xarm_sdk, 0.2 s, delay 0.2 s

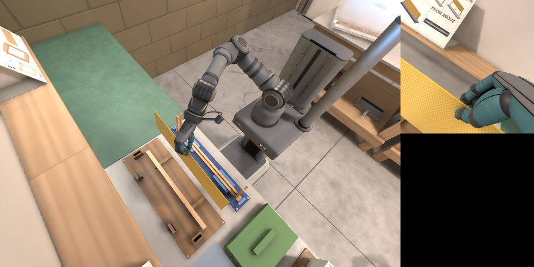R 538 -25 292, 10 31 -95, 99 2 11, 0, tips 13 34 104, 19 45 105, 6 44 105. Base. Camera 700 190 892, -36 -35 -87, -77 63 6
arm.set_servo_cartesian([537.7, -24.8, 292.1, 173.1, -17.6, 93.2])
arm.set_gripper_position(0)
arm.move_thumb(13.3, 34.1, 104.2)
arm.move_index(19.4, 45.0, 105.0)
arm.move_middle(5.7, 44.2, 105.0)
base.move(0.0, 0.0, 0.0)

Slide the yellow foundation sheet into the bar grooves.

arm.set_servo_cartesian([447.3, -24.9, 310.1, 173.5, -17.7, 93.7])
arm.move_thumb(15.0, 49.0, 98.2)
arm.move_index(18.6, 38.8, 101.9)
arm.move_middle(4.8, 37.3, 101.4)
base.move(-0.1, 0.0, 0.0)
